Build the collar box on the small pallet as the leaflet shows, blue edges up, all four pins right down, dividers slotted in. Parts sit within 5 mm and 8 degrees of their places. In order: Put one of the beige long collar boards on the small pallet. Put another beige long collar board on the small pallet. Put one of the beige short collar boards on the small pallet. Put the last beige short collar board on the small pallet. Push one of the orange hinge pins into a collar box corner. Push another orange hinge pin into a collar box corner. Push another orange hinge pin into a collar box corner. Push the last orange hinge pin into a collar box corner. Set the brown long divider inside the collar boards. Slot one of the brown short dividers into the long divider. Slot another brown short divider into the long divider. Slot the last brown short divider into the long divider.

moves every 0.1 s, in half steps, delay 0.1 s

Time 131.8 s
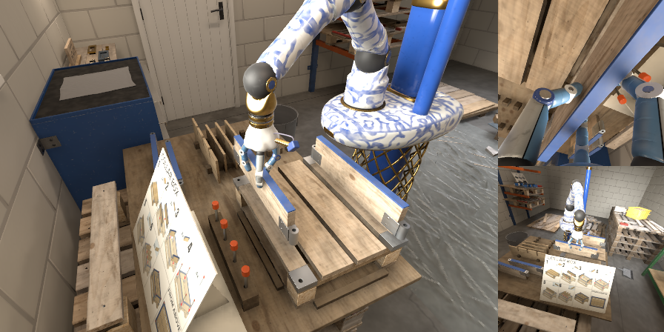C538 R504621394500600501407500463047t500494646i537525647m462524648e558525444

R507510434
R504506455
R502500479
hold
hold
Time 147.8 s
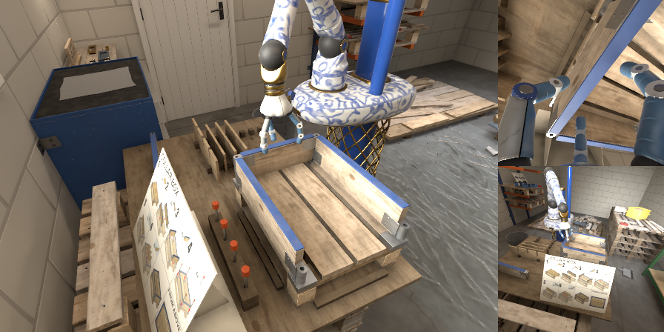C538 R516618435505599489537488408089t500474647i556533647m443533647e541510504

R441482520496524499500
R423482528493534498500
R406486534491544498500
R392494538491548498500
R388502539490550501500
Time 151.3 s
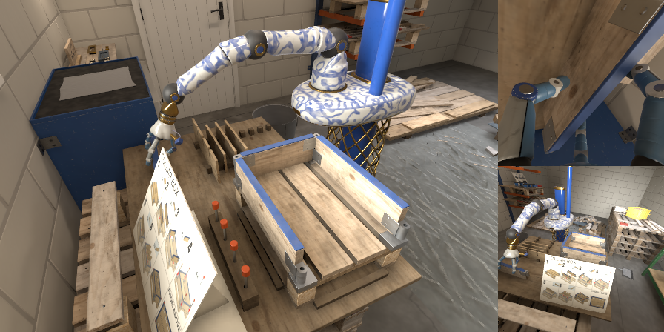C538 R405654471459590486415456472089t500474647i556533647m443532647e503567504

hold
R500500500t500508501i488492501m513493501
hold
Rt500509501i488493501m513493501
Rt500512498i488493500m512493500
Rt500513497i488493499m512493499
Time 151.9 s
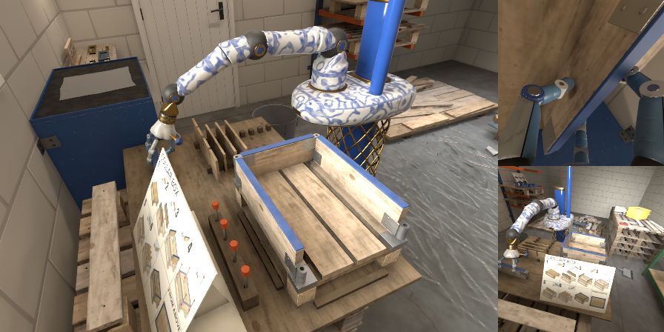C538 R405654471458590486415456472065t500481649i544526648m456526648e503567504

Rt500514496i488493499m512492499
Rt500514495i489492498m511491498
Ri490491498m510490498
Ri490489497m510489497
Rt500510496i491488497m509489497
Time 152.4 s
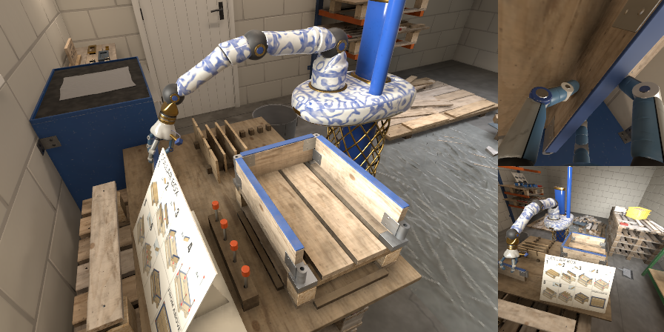C538 R405654471459590486415456472044t500488648i533521647m467521647e503567504

Ri492487497m508488497
hold
R500496500
R500482500
R500464500
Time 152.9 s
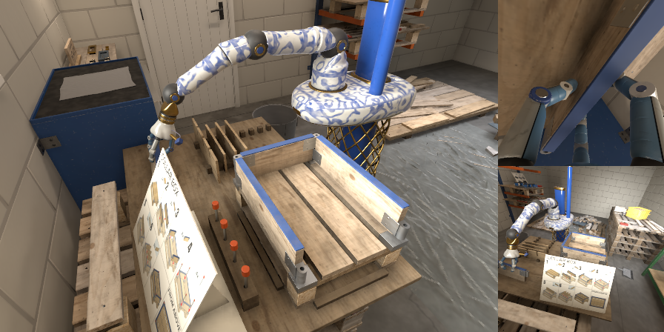C538 R405654471459590486415456472039t500485649i530516646m470517646e503566504

R502450499
R504446499
R514446498501494498500
R530450496501486498500
R554446493503474495500
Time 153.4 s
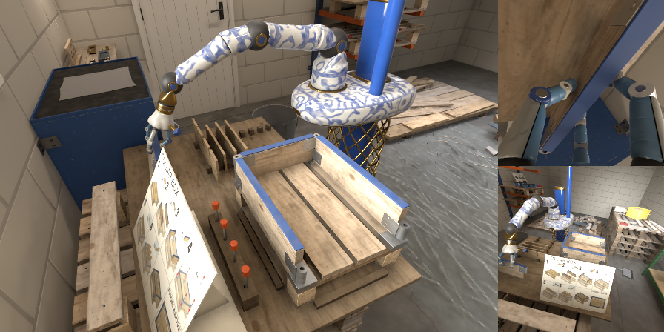C538 R407642471460590485415457469039t500485650i530516646m470516646e505554505

R576442491504464493500
R594440488504456493500e536402523
R602442486506452490500e540410526
R606444485506450490500e541420528
R606448485508450492500
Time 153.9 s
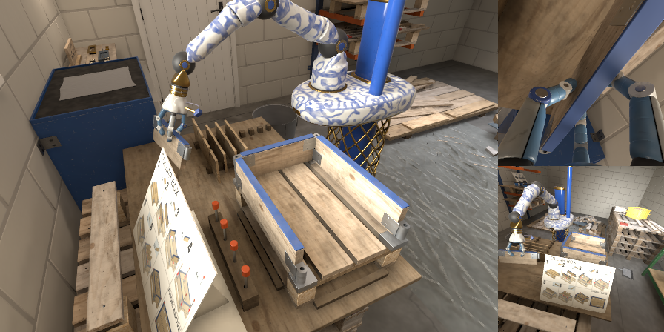C538 R430627467471593476430463439039t500485650i529516646m471516646e515530511

R606452485508450492500
R606454485508450492500
R604456486508450492500
R606458485510450493500
R605460483511450495500
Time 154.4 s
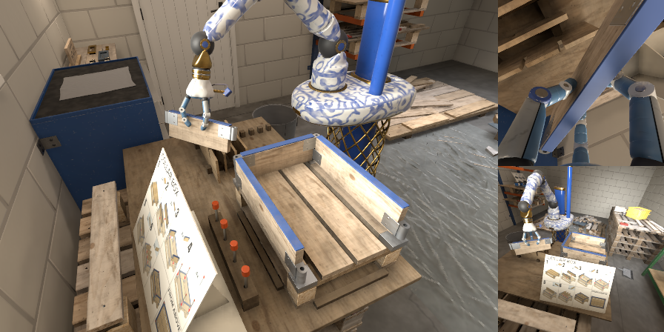C538 R458616463488596474462471412038t500485650i529516646m471516646e527515516

R605460483509450495500
R606462485509450495500
R606462485512450497500
R605464483512450499500
R603464484510452499500
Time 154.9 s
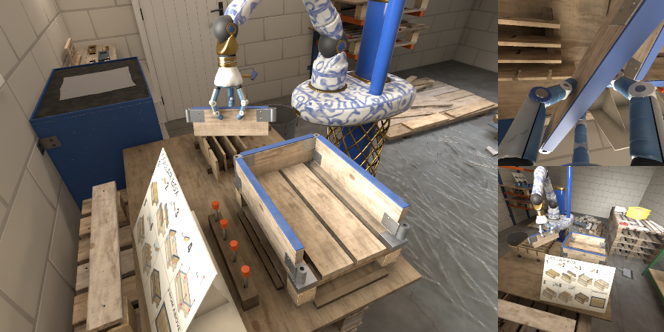C538 R486606459500598481504481402038t500485650i529516646m471516646e540505518

R592468487508458500500
R578474489508464500500
R556482491506474498500
R538488494504482499500
R518492497
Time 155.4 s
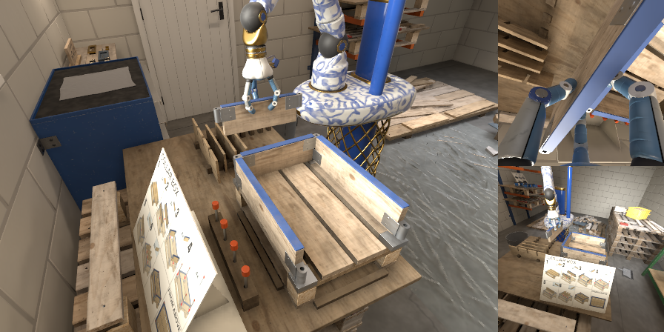C538 R506600456504599488535488407038t500485650i529516646m471516646e549501519

hold
hold
hold
R500496500 B500501500
B500504500
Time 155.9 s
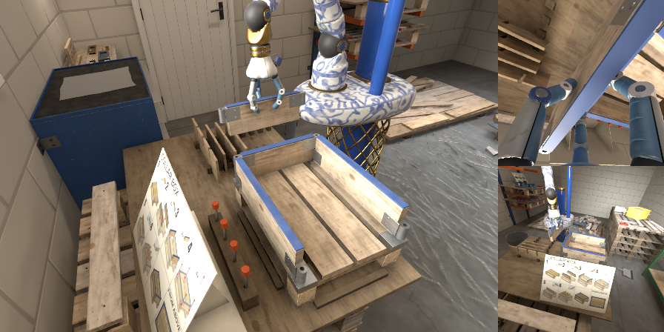C538 R507600455504599489537488408038t500485650i529516646m471516646e549501519

B500509500
B500515500
B500520500
B500524500
B500529500
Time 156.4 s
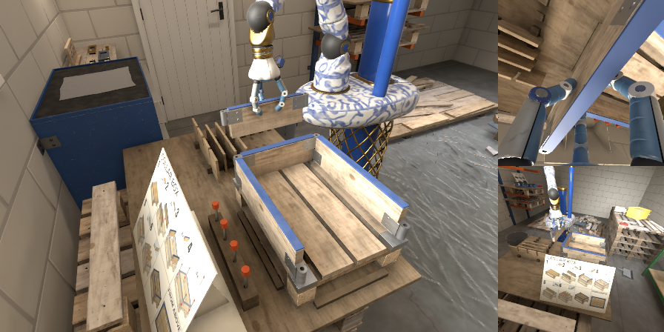C538 R509600450505599489537488408038t500485650i529516646m471516646e552501514

B500533500
B499537500
B499541500
B500545500
B500547500
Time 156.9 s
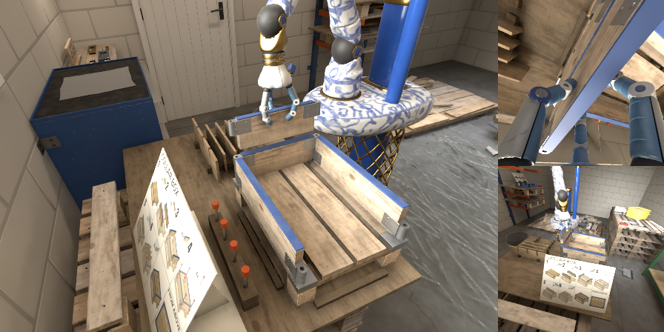C538 R516600433505599489537488408038t500485650i529516646m471516646e559501497

B499549500
B499552500
B500554500
B500554500
B500555500
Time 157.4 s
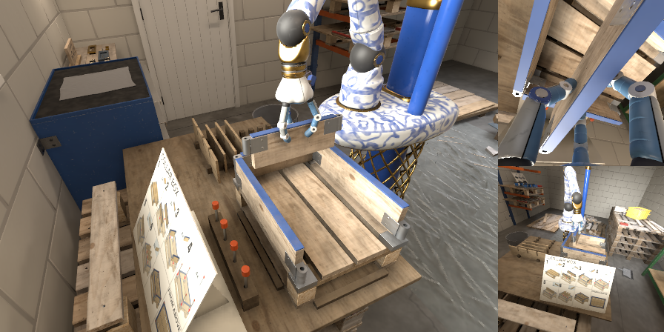C538 R527600409504599489537488408038t500485650i529516646m471516646e569501473

B499555500
B499554500
B500553500
B500552499
B500550499
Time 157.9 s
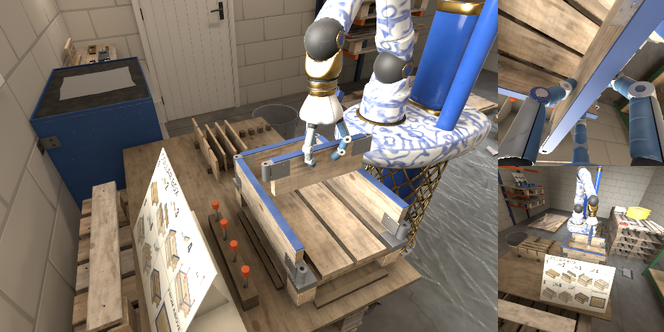C538 R538600380504599489537488408038t500485650i529516646m471516646e582501441

B499548500
B499545500
B500541500
B500538500
B500534500
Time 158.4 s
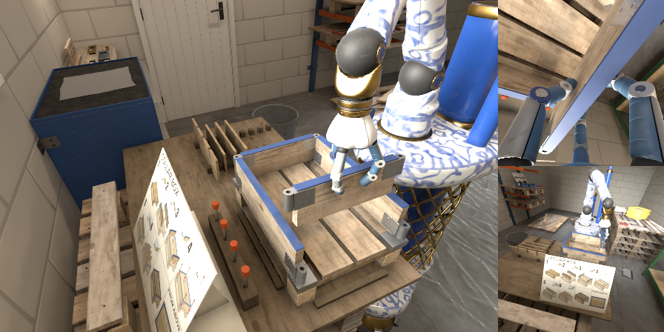C538 R547600358504599489537488408038t500485650i529516646m471516646e590501420

B500530500
B500525500
B499520500
B500515500
B500510500
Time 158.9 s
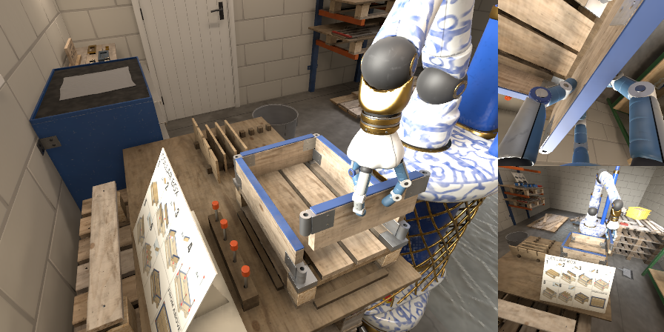C538 R552600346504599489537488408038t500485650i529516646m471516646e595501410

B500505500
hold
hold
hold
hold
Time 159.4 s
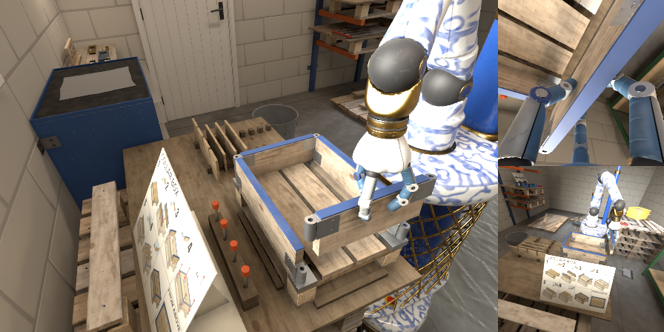C538 R553600343504599489537488408038t500485650i529516646m471516646e596501407

hold
R501512502
R501530502
R501546502500498500500
R501554504
R501546504
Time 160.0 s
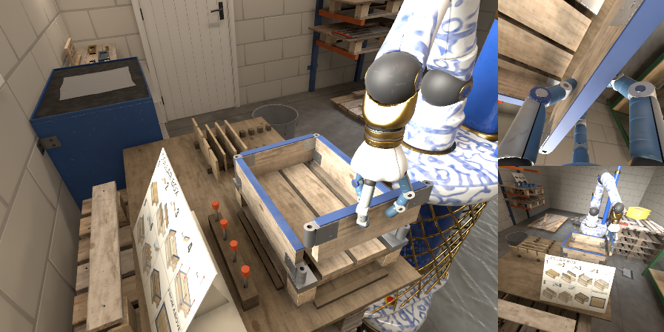C538 R553606343505599489537488408038t500485650i529516646m471516646e593502406

R501530504
R501514502
hold
hold
hold
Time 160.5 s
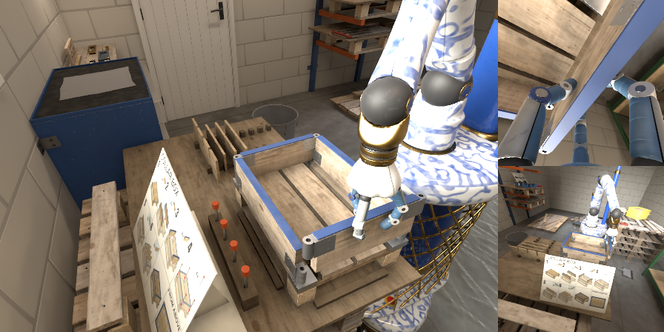C538 R554614344505599489538488408038t500485650i529516646m471516646e590504404

R501498502
R499500502502500501500
R497502505507500502500
R498504507509500504500
R500504506509500504500
R500502506507500504500
R499502504507500502500
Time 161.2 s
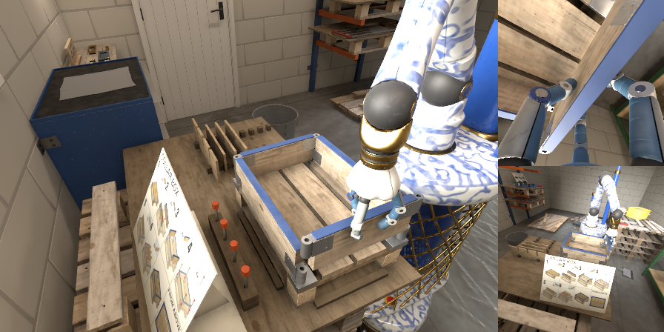C538 R553615345502600495538495408038t500485650i529516646m471516646e590505402

R499504504
R499514502502500501500
R501524502
R502534501
R500538500
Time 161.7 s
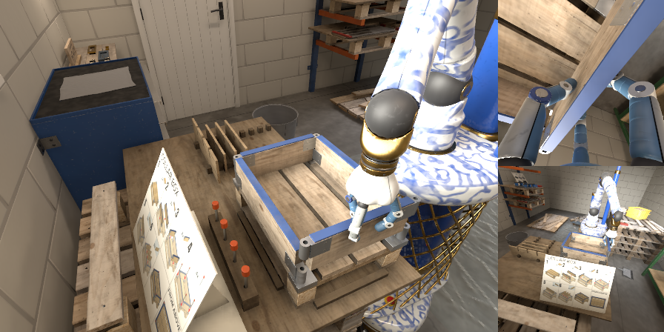C538 R553619346501600498538498407038t500485650i529516646m471516646e589506400

R500534500
R501528502
R501520502
R501514502
R500506500
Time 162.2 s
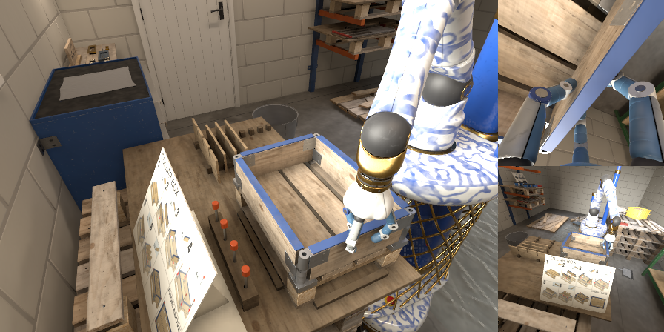C538 R553628346501600498538498407038t500485650i529516646m471516646e585510396

hold
R500500500
hold
Rt500497499i509505500m491505500
Rt500494499i512507502m488507502
Rt500494499i512507502m488507502
R500502500t500493499i512507501m488507501
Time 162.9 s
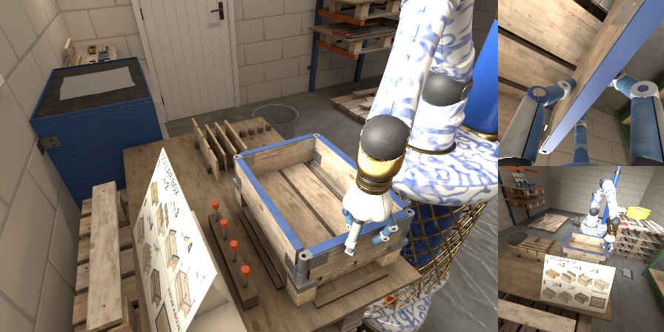C538 R553629346501600498538498407053t500481649i537520647m463521647e585510396

Rt500498499i512507500m488507500
R500500500t500502499i512508500m488507500
Rt500505499i512508499m488507499
hold
Rm496503499
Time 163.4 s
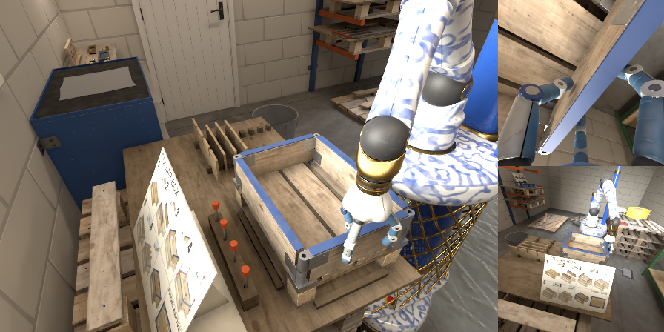C538 R553629346501600498538498407077t500480647i552530648m448530648e585510396

hold
hold
R500484500
R500466500
R500450500
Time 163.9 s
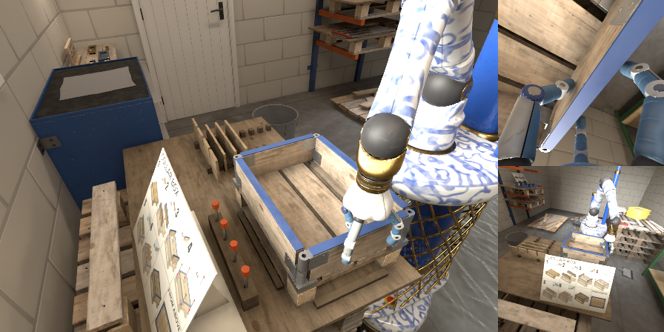C538 R553625346501600498538498407083t500482647i557533647m444532647e586508397

R500442500
R500450500
R500464500
R500482500
hold
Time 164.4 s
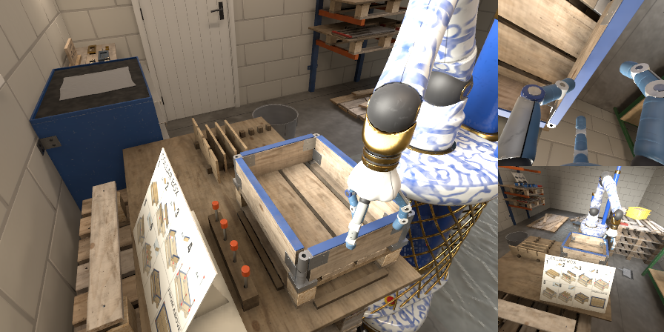C538 R553615346501600498538498407083t500482647i557533647m444532647e591505401

hold
hold
R485498498500510500500t500492500i496498500m504498500
R465496495500522500500i491495500m509495500
R444494493500538500500i491495500m509495500
R425490490502550499500i491494500m509494500
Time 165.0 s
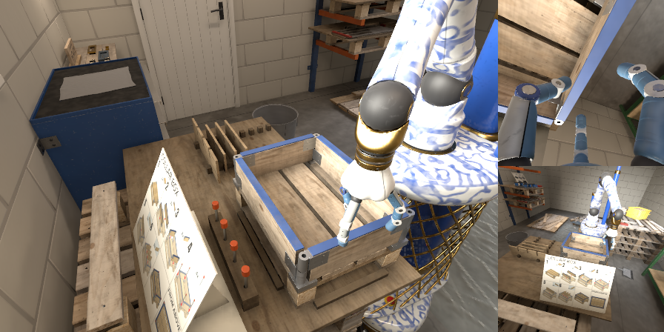C538 R548614346501600498528498404079t500475647i551530647m449530647e589506401

R409488486502560499500i490494500m510494500
R400488484501566502500i490494500m510494500
R394490486501570502500i490494500m510494500
R394494484501572502500i490494500m511494500
R394508484501570502500i489494500m511494500
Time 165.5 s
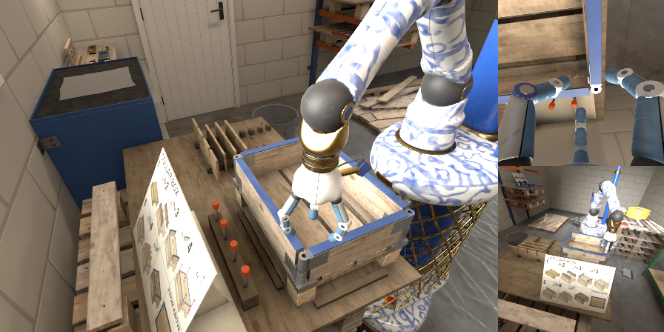C538 R523611342501600499470499405059t500474647i538521647m463521647e579515394

R396522483501568502500i489494500m511494500
R398544485500566500500
R407566486500562500500t500504498i496498498m504498498
R425578490501550502500t500500499i498499500m502499500
R448578492499534502500t500501499i498499499m502499499
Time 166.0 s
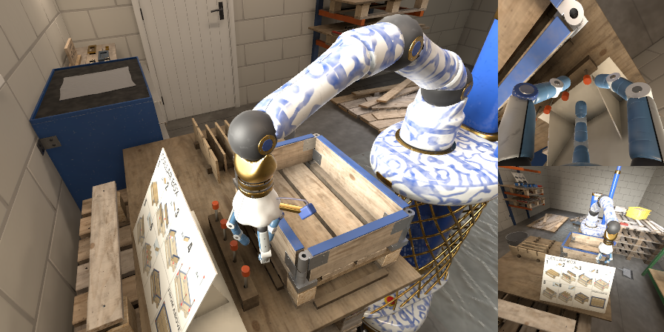C538 R497622339501600500421501438039t500476646i526515646m475515646e564539384

R467564495499520502500t500503499i494496498m506496498
R482544497499512502500t500507498i490494497m510494497
R493522498t500507497i490494496m510494496
Rt500495502i502501502m498501502
hold
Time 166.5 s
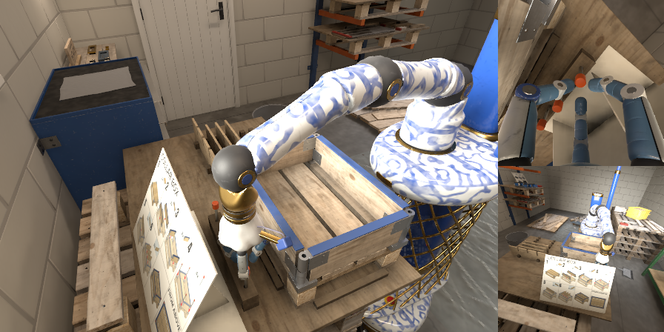C538 R491634338500600500413500450022t500481644i517509643m484509643e558555381

hold
Rm497502501
R500502500t500503500i498499500m502499500
R501514502t500506500i496498500m504498500
R502524501
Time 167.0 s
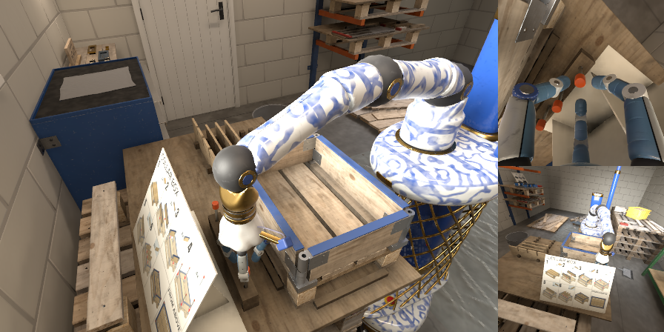C538 R491635338500600500413500450031t500477647i521512646m480512646e558555381

R502528501t500506500i496498500m504498500
R502526499t500506500i496498500m504498500
R500516500t500506500i496498500m504498500
Rt500506500i496498500m504497500
Rt500506500i496497500m504497500
